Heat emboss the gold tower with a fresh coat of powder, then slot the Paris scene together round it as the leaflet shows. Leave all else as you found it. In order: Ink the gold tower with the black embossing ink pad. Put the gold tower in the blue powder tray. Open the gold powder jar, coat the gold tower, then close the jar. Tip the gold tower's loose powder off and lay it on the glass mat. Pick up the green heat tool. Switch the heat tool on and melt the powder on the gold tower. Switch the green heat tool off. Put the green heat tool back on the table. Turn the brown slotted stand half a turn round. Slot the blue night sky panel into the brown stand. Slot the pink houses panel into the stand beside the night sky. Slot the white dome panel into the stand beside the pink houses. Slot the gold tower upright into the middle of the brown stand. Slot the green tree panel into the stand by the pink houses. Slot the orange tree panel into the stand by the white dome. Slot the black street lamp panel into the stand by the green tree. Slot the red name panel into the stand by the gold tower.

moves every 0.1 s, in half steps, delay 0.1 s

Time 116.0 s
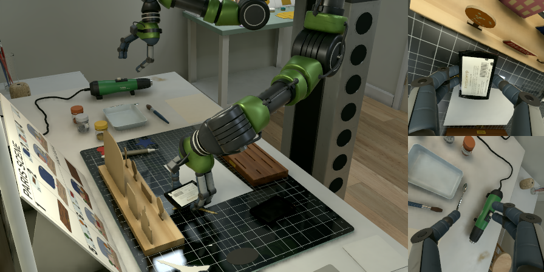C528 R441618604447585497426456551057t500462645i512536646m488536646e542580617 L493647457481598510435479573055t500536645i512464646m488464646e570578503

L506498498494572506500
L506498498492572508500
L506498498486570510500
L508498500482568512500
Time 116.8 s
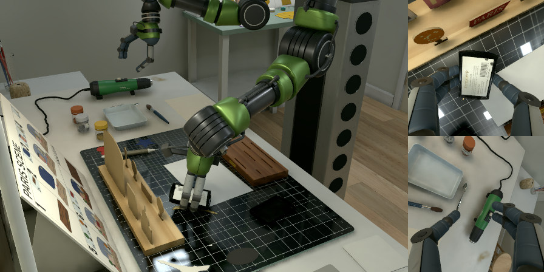C528 R441618604447585497426456551057t500462645i512536646m488536646e542580617 L495647456479597509513494599055t500536645i512464646m488464646e562575496

L508500500466562516500
L506498500468564512500
L506500500470564508500t500484497
L506498500474566504500
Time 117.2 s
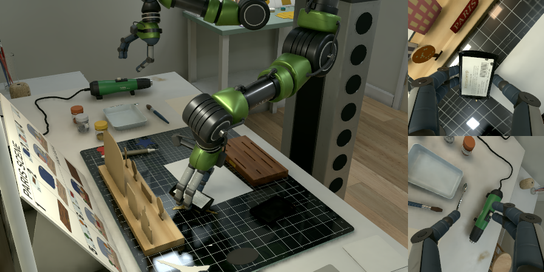C528 R441618604447585497426456551057t500462645i512536646m488536646e542580617 L496647456471596499548516586055t500536645i512464646m488464646e565577501

L506498500476568502500
L506498498480570498500
L504498498484570494500
L504498498486570490500
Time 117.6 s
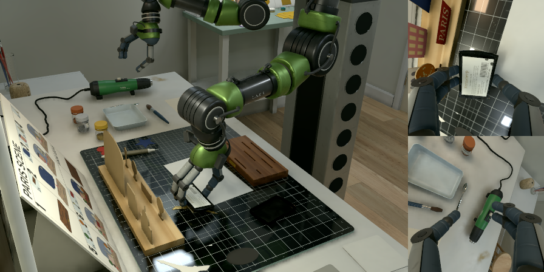C528 R441618604447585497426456551057t500462645i512536646m488536646e542580617 L497647456468595497577528557055t500536645i512464646m488464646e566577504

L504498498490570486500
L504498498494570482500
L502498498498570478500
L502498498500568474500
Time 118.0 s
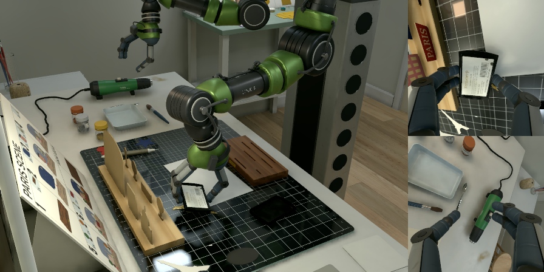C528 R441618604447585497426456551057t500462645i512536646m488536646e542580617 L498647455475597504595524518055t500536645i512464646m488464646e562576503

L502498498502566474500
L504498498504566474500
L504498498502568480500
L506498498500570486500
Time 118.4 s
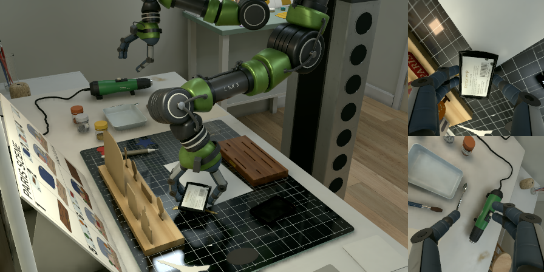C528 R441618604447585497426456551057t500462645i512536646m488536646e542580617 L498647455493599512597509479055t500536645i512464646m488464646e555574500

L506498498498572494500
L506498500498572498500
L508498500496572502500
L508498500494572506500
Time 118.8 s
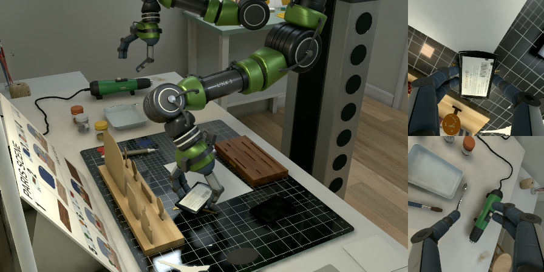C528 R441618604447585497426456551057t500462645i512536646m488536646e543580617 L499647454504599512580504440055t500536645i512464646m488464646e555575502

L508498498494572508500
L506498500494572508500
L506500500494572508500
L506500500494570508500
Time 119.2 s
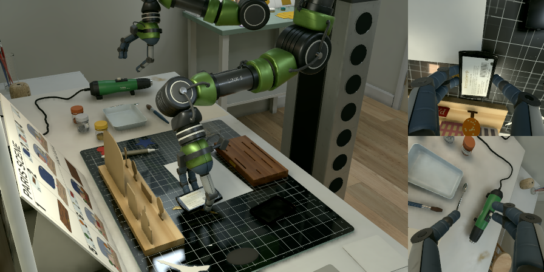C528 R441618604447585497426456551057t500462645i512536646m488536646e542580617 L500647454505600507547504412055t500536645i512464646m488464646e563577508

L508500498494570510500
L508500498496570510500
L510504498496562508500
L512508498496552506500
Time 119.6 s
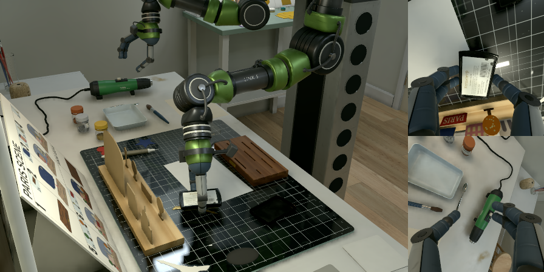C528 R441618604447585497426456551057t500462645i512536646m488536646e542580617 L501647454503600503506502400055t500536645i512464646m488464646e573579513

L512516496496534504500
L508522498498518504500
L506520500
L504516500500502502500
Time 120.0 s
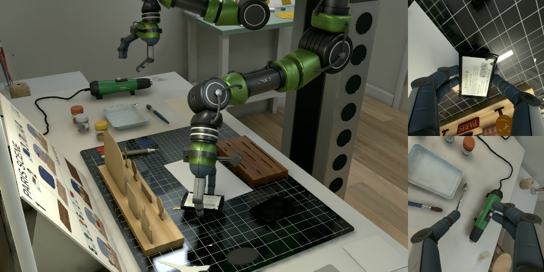C528 R441618604447585497426456551057t500462645i512536646m488536646e542580617 L503649453500600500481500402055t500536645i512464646m488464646e578580516

hold
L502504500
hold
hold
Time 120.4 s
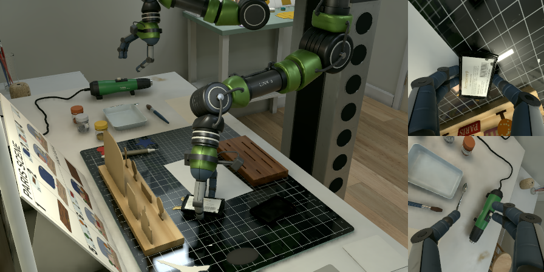C528 R441618605447585497426456551057t500462645i512536646m488536646e542580617 L503651453500600500480500402055t500536645i512464646m488464646e578580516

L500500502498500494500
L500496502498500490500
L498492502496500484500
L496488502496500480500
